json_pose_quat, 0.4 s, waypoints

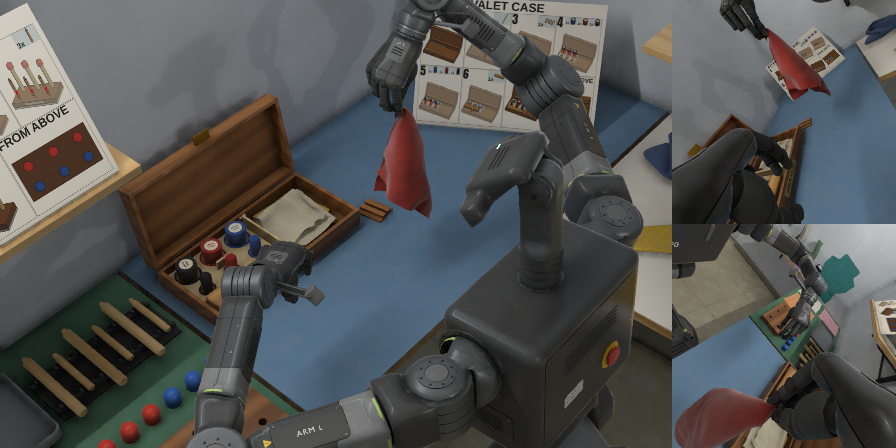R 482 -199 369, 14 -2 -99, -17 99 -4, 0, tips 16 43 124, 28 49 125, 6 44 124, -10 43 56, -22 42 51. L 437 121 189, 13 -29 -95, -41 85 -31, 40, tips 15 -19 124, 24 -74 125, 6 -74 125, -10 -40 66, -21 -39 60. Base. Camera -484 926 1496, 51 -51 -69, -73 -68 -5
{"right": {"position": [0.482, -0.199, 0.369], "rotation": [0.071, -0.085, 0.994, -0.016], "gripper": 0.000, "thumb": [0.016, 0.043, 0.124], "index": [0.028, 0.049, 0.125], "middle": [0.006, 0.044, 0.124], "ring": [-0.010, 0.043, 0.056], "little": [-0.022, 0.042, 0.051]}, "left": {"position": [0.437, 0.121, 0.189], "rotation": [0.030, -0.219, 0.963, -0.156], "gripper": 0.040, "thumb": [0.015, -0.019, 0.124], "index": [0.024, -0.074, 0.125], "middle": [0.006, -0.074, 0.125], "ring": [-0.010, -0.040, 0.066], "little": [-0.021, -0.039, 0.060]}, "base": [0.000, 0.000, 0.000]}

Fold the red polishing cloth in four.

{"right": {"position": [0.481, -0.178, 0.369], "rotation": [0.065, -0.235, 0.968, -0.062], "thumb": [0.018, 0.071, 0.110], "index": [0.019, 0.035, 0.119], "middle": [0.004, 0.034, 0.118], "little": [-0.021, 0.042, 0.051]}, "left": {"position": [0.439, 0.110, 0.190], "rotation": [0.038, -0.198, 0.959, -0.199], "gripper": 0.041, "index": [0.024, -0.074, 0.126]}}
